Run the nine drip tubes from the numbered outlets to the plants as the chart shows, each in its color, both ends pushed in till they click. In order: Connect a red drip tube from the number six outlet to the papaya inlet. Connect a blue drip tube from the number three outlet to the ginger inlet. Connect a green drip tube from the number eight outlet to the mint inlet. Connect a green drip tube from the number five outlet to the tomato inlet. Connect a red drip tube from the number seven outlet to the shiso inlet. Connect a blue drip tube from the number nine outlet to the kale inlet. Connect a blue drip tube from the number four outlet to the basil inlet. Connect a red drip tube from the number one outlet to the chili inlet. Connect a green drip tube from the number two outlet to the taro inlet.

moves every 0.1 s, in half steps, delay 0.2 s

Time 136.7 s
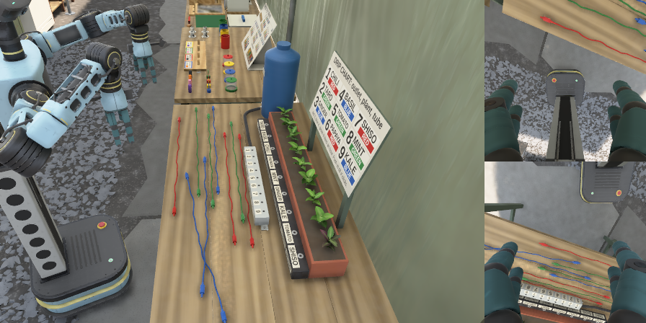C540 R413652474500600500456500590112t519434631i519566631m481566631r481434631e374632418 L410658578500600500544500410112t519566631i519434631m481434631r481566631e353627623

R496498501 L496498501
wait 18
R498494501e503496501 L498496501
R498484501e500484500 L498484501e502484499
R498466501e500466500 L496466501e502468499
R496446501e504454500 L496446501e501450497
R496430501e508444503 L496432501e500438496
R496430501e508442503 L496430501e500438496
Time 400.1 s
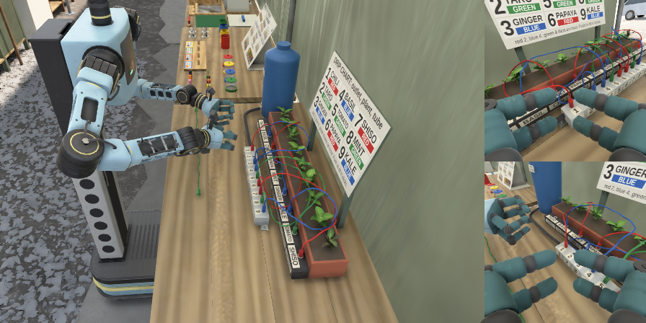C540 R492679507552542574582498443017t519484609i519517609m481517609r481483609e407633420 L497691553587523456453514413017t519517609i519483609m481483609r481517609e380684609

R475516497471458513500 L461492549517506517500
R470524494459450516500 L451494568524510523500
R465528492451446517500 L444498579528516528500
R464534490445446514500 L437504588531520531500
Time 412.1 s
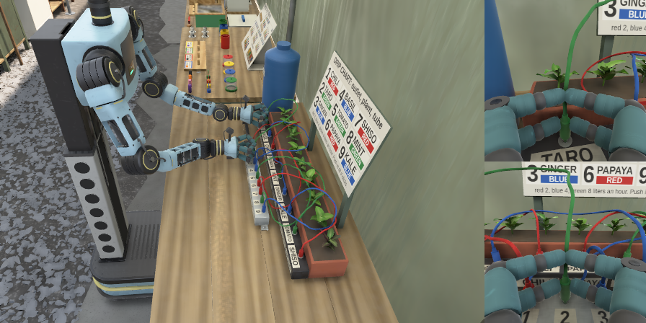C540 R522710532600501508508497400000t519494608i519507608m481512608r481488608e425679471 L538709589600500493493501400000t519506609i519493608m481488608r481512608e412682602

R500502500
hold
hold
R498502501t500506495i500491493m500491494r500509494 L498502501t500494495i500509493m500509494r500491494
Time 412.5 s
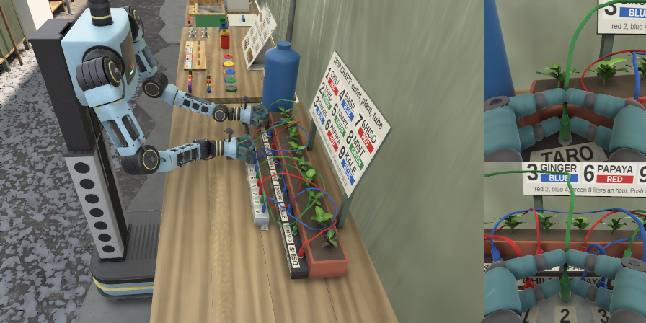C540 R522710532600501508508497400000t519494608i519507608m481512608r481488608e425679471 L538710589600500493493501400000t519506609i519493608m481488608r481512608e412682602

R500504500t500509493i500487489m500486490r500514490 L498504501t500490492i500514488m500514489r500487489
R500506500t500510491i500485486m500485487r500515487 L500506500t500489491i500515486m500515487r500485487
R500508500 L500508500m500515487
R500510500t500510492i500485487m500485488 L500510500r500485488
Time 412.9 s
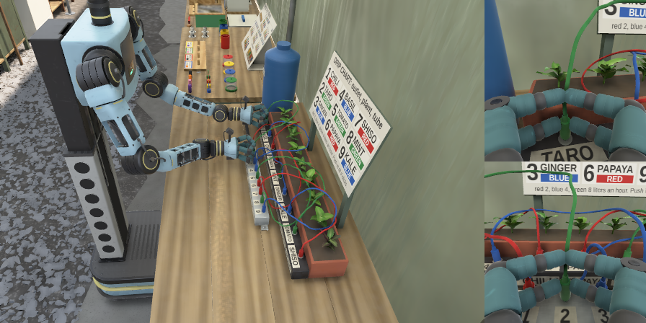C540 R522710532600501508508497400000t519495608i519506608m481511608r481489608e425679471 L538710589600500493493501400000t519505608i519494608m481489608r481511607e412682603

R500514500r500515488 L498514501i500515487m500515488
R500516500 L498516501
R500518500 L498518501
R500514500
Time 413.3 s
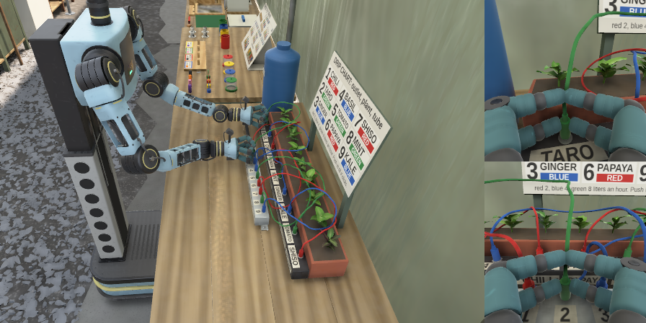C540 R522711532600501508508497400000t519495608i519506608m481511608r481489608e425679472 L538711589600500493493501400000t519505608i519494608m481489608r481511607e413681603

R497510499
R497510499m500485488 L498510501
hold
hold
hold
